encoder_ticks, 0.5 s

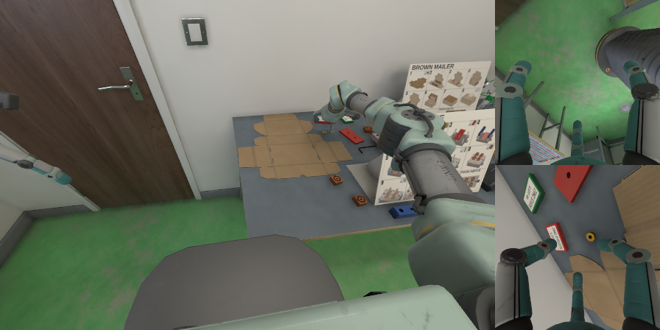R joints 85 35 -98 39 -125 62 61, 750 -482 77, 49 -29 -82, -30 83 -47, 71, tips 0 -44 147, 38 22 146, -38 22 146. L joints -6 127 15 117 -83 95 -88, 347 382 302, 0 0 -100, 0 -100 0, 142, tips 0 82 147, 71 -41 147, -71 -41 147. Torso joints 327. Base. Head -8 48. Camera 104 -11 560, 66 -9 -75, -14 -99 0
3014,2447,939,2491,630,2749,2748,71,0,-44,147,38,22,146,-38,22,146,1979,3491,2222,3385,1106,3133,1052,142,0,82,147,71,-41,147,-71,-41,147,327,0,0,2048,1957,2593

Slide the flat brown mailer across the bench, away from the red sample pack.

2998,2431,954,2428,654,2724,2707,72,0,-44,147,38,22,146,-38,22,146,1979,3491,2223,3384,1107,3133,1052,142,0,82,147,71,-41,147,-71,-41,147,327,0,0,2048,1957,2593
